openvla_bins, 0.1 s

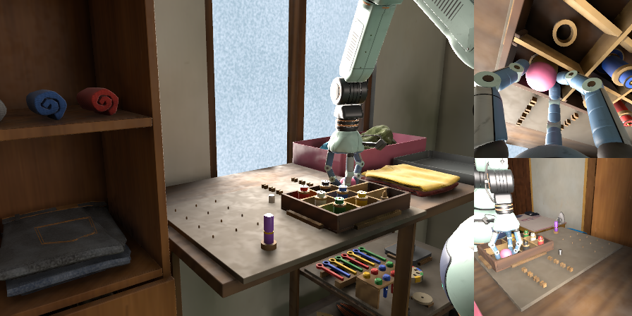R 296 69 1053, 2 97 24, -84 14 -53, 32, tips 0 -46 149, 10 8 147, -10 9 147. Base. Camera 366, -2 -97 -23

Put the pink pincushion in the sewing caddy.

128 128 128 128 128 128 64 128 122 128 129 127 128 128 128 128 128 128 128
